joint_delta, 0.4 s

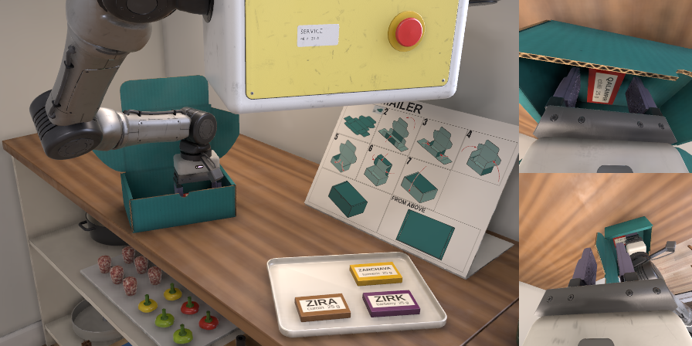R joints 78 15 -94 81 80 -81 -22, 551 -16 1049, -1 1 -100, -100 2 1, 34. L joints 41 24 -73 82 47 -78 60, 472 113 834, 0 0 -100, -8 100 0, 74. Torso joints 500. Base. Camera -707 275 1402, 89 -23 -39, -25 -97 0

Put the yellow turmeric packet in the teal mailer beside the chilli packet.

R500501500501500500501500 L515523516663511385591500 B500500500
